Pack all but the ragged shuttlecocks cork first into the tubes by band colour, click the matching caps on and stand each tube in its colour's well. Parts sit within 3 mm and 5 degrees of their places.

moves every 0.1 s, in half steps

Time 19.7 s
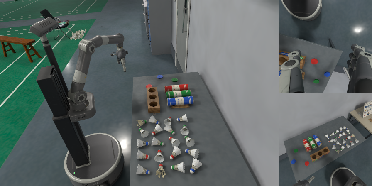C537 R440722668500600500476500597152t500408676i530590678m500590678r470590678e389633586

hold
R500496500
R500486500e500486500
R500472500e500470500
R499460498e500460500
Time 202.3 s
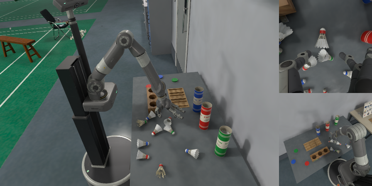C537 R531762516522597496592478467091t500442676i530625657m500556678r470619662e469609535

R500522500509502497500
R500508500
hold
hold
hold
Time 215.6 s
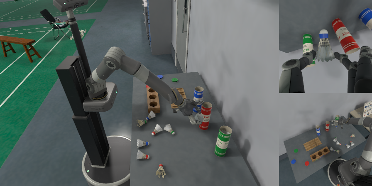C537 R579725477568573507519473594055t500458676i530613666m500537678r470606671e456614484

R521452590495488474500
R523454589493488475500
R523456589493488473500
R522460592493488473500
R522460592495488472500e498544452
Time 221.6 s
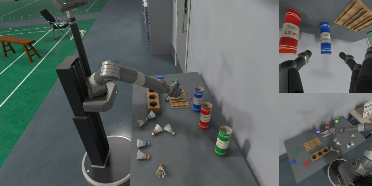C537 R564726534568562540455491589091t500442676i530625657m500556678r470625657e449623468

R422538451485484531500
R422540451487484530500e478464522
R422542451487484530500e487470524
R422544453487484530500e494474525
R422548453486484532500
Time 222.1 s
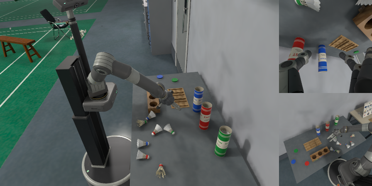C537 R542737521543581539445489583091t500442676i530625657m500556678r470625657e443614473

R423548455486484532500
R425550456487482530500
R427554455487482530500
R432562458485484531500
R439566464485486531500
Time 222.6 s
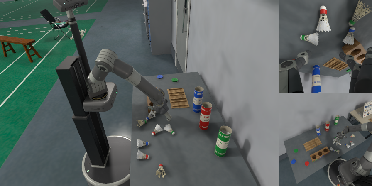C537 R521752508513594533436482575091t500442676i530625657m500556678r470625657e447613477

R458566477488486525500
R481558488490488518500
R492540496492494513500
R497518499
hold
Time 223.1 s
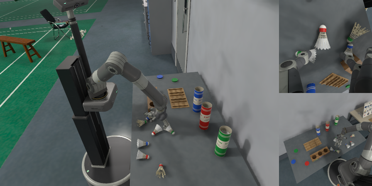C537 R514764505496596526434478571091t500442676i530625657m500556678r470625657e458619479

hold
hold
hold
R500530500500498500500t500504500m500496500
R502556499t500512500m500488500
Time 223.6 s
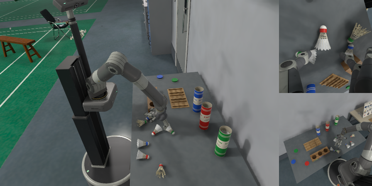C537 R514767504496597526433478571090t500442676i530625657m500556678r470625657e459620478

R502558499498498501500
R500544500t500511500m500488500
R499524503t500511500m500488500
Rt500512500m500488500
R499500498500500500500t500501500m500499500
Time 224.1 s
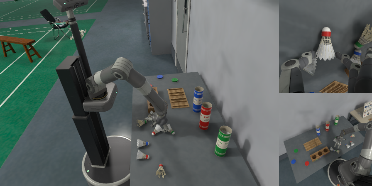C537 R514777504495597525433478571062t500456676i530625657m500541679r470625657e465627477

Rt500502499i500498502m500494498r500496503
Ri500494505m500492498r500493506
Rt500504499i500493506r500493506
Rt500505499i500493506r500492506
Ri500493506r500492506
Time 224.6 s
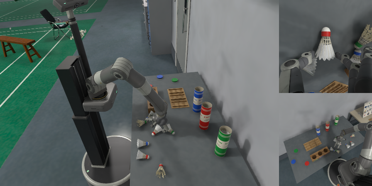C537 R514777504495597525433478571062t500455676i530618663m500540678r470617663e465627477

Ri500495504r500492506
Ri500498502r500492505
Rm500494499r500495503
Rt500504500m500494499
R500494500r500498501
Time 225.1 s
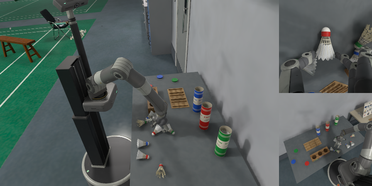C537 R514777504495597525433478571059t500457676i530613667m500539678r470607670e465627477

R502464499501504496500i500501499
R504434501500508489500
R515424501500516483500
R532430501500522477500
R545436501499524473500
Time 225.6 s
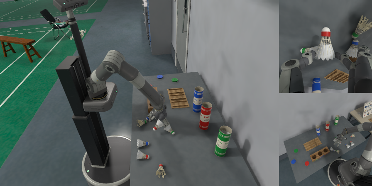C537 R519761504511596525439487578059t500457676i530610669m500539678r470606671e453615479

R549438502501524472500
R551442501500524470500
R553446501500524470500
R554446502500524470500
R556446502500524470500
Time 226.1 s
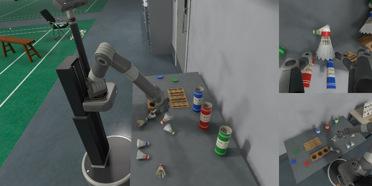C537 R534745505541589518458501591059t500457676i530610669m500539678r470606671e444606484

R556448504501524472500
R558448503500524470500
R558450503498524471500
R558452503498524471500e509488533
R560452502498524471500e514492529
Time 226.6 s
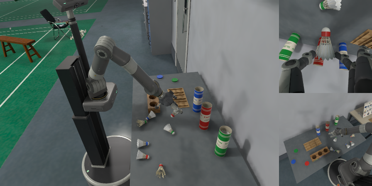C537 R550730505566575505481510598059t500457676i530610669m500539678r470606671e444601493

R560454502498524471500e522496533
R563454504498524471500e526500533
R563454505498524471500e530504532
R565454503498524471500
R565456503498524471500
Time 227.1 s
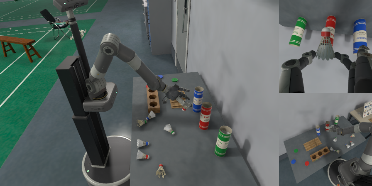C537 R568717506583555488507511599059t500457676i530610669m500539678r470606671e451601502

R567458504498524471500
R567460504498526471500
R569460503498526471500e555534512
R569464503498524471500
R573470504498524471500
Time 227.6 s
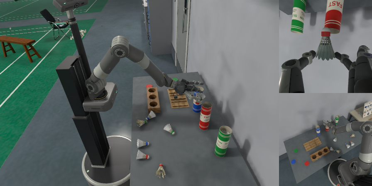C537 R587705506589531467533506594059t500457676i530609669m500539678r470606671e465609507

R572480505498524471500
R553504505498522475500
R531526504498516482500
R513524502498510488500
R504512501
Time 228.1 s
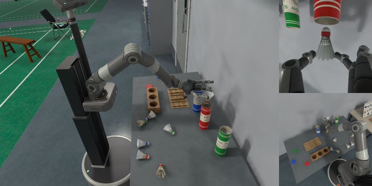C537 R599705507586513452549499587059t500457676i530609669m500539678r470606671e480622511

R501504502499500498500
hold
hold
R500500500
R499504498
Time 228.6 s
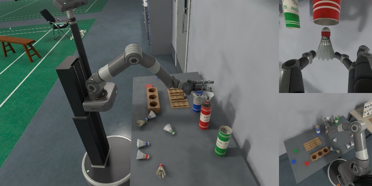C537 R599706507587513452549499587059t500457676i530609669m500539678r470606671e480623511

R499526498499500496500e516526492
R502552499498502494500e531548491
R502568499499502496500e537556496
R500568500
R498556501
